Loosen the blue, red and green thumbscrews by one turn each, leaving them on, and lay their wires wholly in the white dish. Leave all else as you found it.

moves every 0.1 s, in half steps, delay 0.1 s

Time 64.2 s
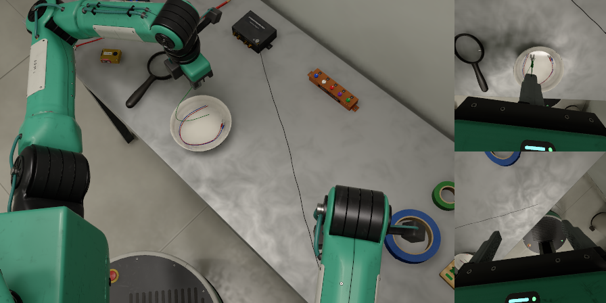C566 R524711293500600499509499400110e502670203 L456735389500600500562500421000e377713422

L506570444500472500500
L516562450500464500500
L523554459498462500500
L525546467498462498500
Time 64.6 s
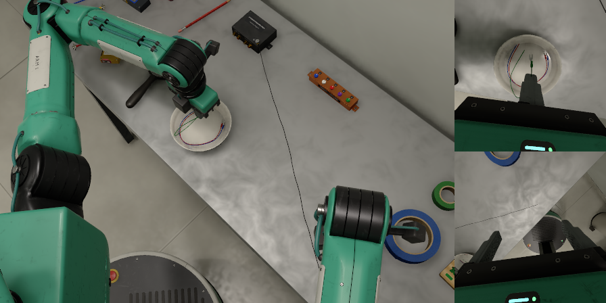C566 R524711293500600499509500400110e502670203 L458749378500600501577501437000e377710422

L523546471498464498500
L515542478500472500500
L510538486500482500500
L504526492500490498500
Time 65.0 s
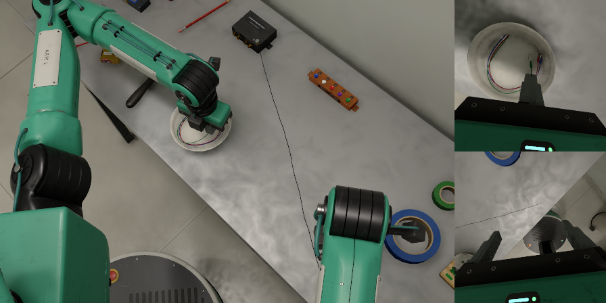C566 R524711293500600499509499400110e502670203 L462759373499600500590501456000e384705424

L500516496
L498506498500498500500
hold
hold
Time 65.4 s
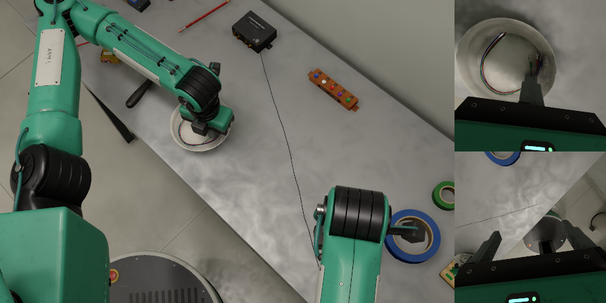C566 R524711293500600499509500400110e502670203 L463762373500600500591500459000e385704424

L498498498500500498500
hold
L498498498500500500514
hold
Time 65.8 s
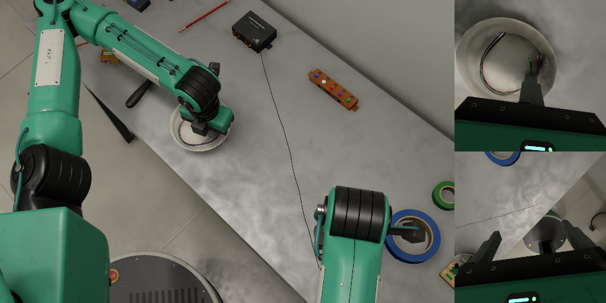C566 R524711293500600499509500400110e502670203 L463762373500600500591500459000e385704424

hold
hold
L498496500
L498488500
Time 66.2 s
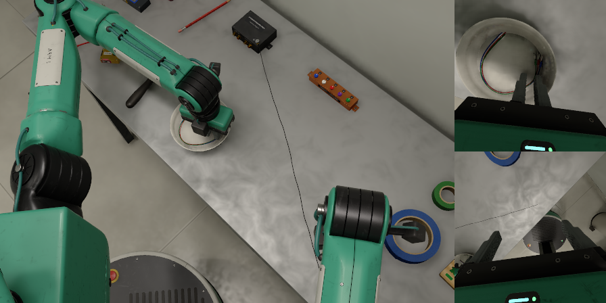C566 R524711293500600499509500400110e502670203 L463762373500600500591500459014e385704424

L498474498500500500503
L498450498
L498426498500500500516
L498408498
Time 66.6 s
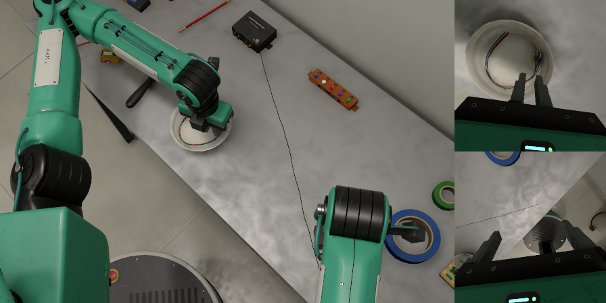C566 R524711293500600499509499400110e502670203 L463755373500600500591500459027e385704424

L498398498500500500512
L498400498
L498408498502500500505
L498434498
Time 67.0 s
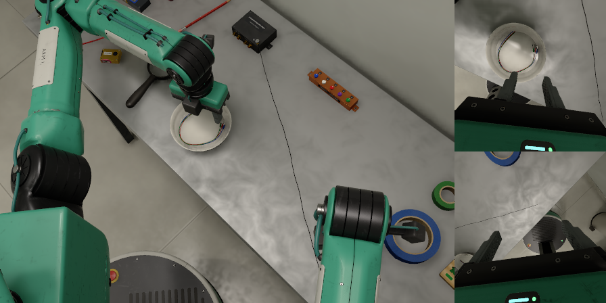C566 R524711293500600499509500400110e502670203 L463735373500600500591500459051e387702424

L498456498
L498478498
hold
hold
